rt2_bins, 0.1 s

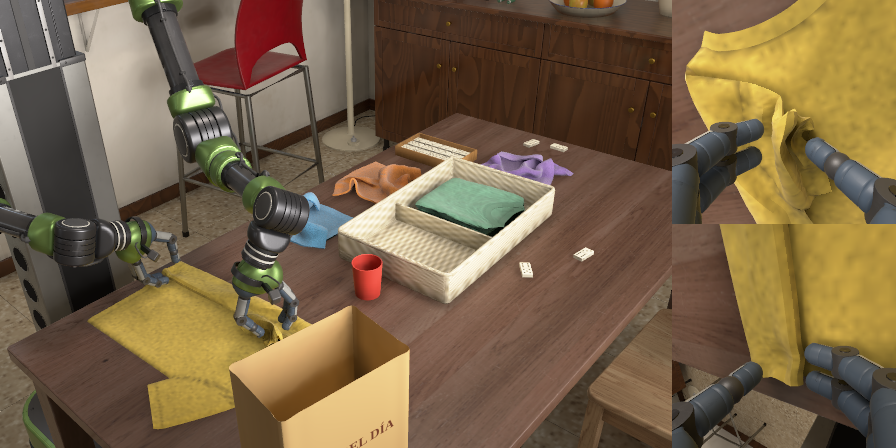R 285 20 38, 0 53 -85, 0 -85 -53, 31, tips 0 -25 145, 12 24 146, -12 24 146. L 602 25 43, 6 13 -99, -40 -90 -14, 31, tips 0 25 145, 12 -23 147, -12 -24 146. Base. Camera 1406 -639 864, -59 63 -51, 74 67 -4

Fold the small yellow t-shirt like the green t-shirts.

0 128 126 132 128 128 128 191 128 128 128 128 128 128 128 128 128 128 127 132 128 128 128 191 128 128 128 128 128 128 128 128 128 128 128 128
